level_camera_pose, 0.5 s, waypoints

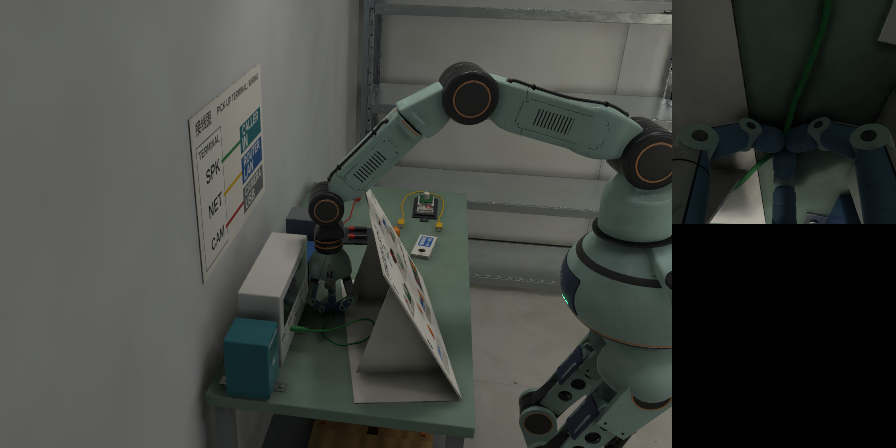R 2 796 1201, 6 100 -1, -87 6 49, 1, tips 0 -8 133, 8 5 133, -7 5 133. Base. Camera 797, 1 44 90, 100 -1 0
R501699550506600499413506549001t500500500i500500500m500500500 B500500500

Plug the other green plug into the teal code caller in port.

R501679556508600499405508530000t500505497i494496496m507496496
